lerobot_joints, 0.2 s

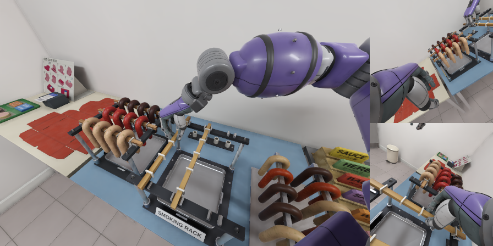R joints 137 57 -103 126 88 -56 30, 433 -103 1030, -10 -2 -99, 73 68 -9, 8, tips 15 35 124, 24 58 125, 7 58 125, -10 43 56. L joints 129 75 -81 80 112 -81 -37, 508 404 1118, 0 0 -100, -71 71 0, 30, tips 15 -24 125, 24 -69 125, 6 -69 125, -10 -40 66. Torso joints 422. Base. Camera 168 -31 1313, 71 -28 -65, -37 -93 0
{"right_j1.pos": 136.6, "right_j2.pos": 56.7, "right_j3.pos": -103.4, "right_j4.pos": 126.3, "right_j5.pos": 88.1, "right_j6.pos": -56.5, "right_j7.pos": 30.1, "right_grip.pos": 8, "right_thumb_x.pos": 15.1, "right_thumb_y.pos": 34.9, "right_thumb_z.pos": 124.5, "right_index_x.pos": 24.0, "right_index_y.pos": 57.5, "right_index_z.pos": 125.3, "right_middle_x.pos": 6.7, "right_middle_y.pos": 58.2, "right_middle_z.pos": 125.2, "right_ring_x.pos": -10.0, "right_ring_y.pos": 42.9, "right_ring_z.pos": 56.1, "left_j1.pos": 128.8, "left_j2.pos": 74.8, "left_j3.pos": -81.3, "left_j4.pos": 80.3, "left_j5.pos": 112.4, "left_j6.pos": -81.1, "left_j7.pos": -36.8, "left_grip.pos": 31, "left_thumb_x.pos": 14.7, "left_thumb_y.pos": -24.2, "left_thumb_z.pos": 124.6, "left_index_x.pos": 23.9, "left_index_y.pos": -69.3, "left_index_z.pos": 125.2, "left_middle_x.pos": 6.3, "left_middle_y.pos": -69.2, "left_middle_z.pos": 125.3, "left_ring_x.pos": -9.9, "left_ring_y.pos": -40.0, "left_ring_z.pos": 65.6, "t1.pos": 422.5, "forward.pos": 0.0, "left.pos": 0.0, "turn_left.pos": 0.0}

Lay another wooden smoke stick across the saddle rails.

{"right_j1.pos": 136.0, "right_j2.pos": 56.8, "right_j3.pos": -103.7, "right_j4.pos": 126.4, "right_j5.pos": 87.2, "right_j6.pos": -56.0, "right_j7.pos": 30.3, "right_grip.pos": 0, "right_thumb_x.pos": 16.8, "right_thumb_y.pos": 43.8, "right_thumb_z.pos": 121.6, "right_index_x.pos": 23.1, "right_index_y.pos": 53.0, "right_index_z.pos": 123.9, "right_middle_x.pos": 6.2, "right_middle_y.pos": 53.8, "right_middle_z.pos": 123.0, "right_ring_x.pos": -10.0, "right_ring_y.pos": 43.0, "right_ring_z.pos": 56.1, "left_j1.pos": 128.8, "left_j2.pos": 74.8, "left_j3.pos": -81.3, "left_j4.pos": 80.3, "left_j5.pos": 112.4, "left_j6.pos": -81.1, "left_j7.pos": -36.8, "left_grip.pos": 31, "left_thumb_x.pos": 14.7, "left_thumb_y.pos": -24.3, "left_thumb_z.pos": 124.6, "left_index_x.pos": 23.8, "left_index_y.pos": -68.8, "left_index_z.pos": 125.3, "left_middle_x.pos": 6.3, "left_middle_y.pos": -68.9, "left_middle_z.pos": 125.3, "left_ring_x.pos": -9.9, "left_ring_y.pos": -40.0, "left_ring_z.pos": 65.7, "t1.pos": 422.5, "forward.pos": -0.1, "left.pos": 0.1, "turn_left.pos": 0.0}
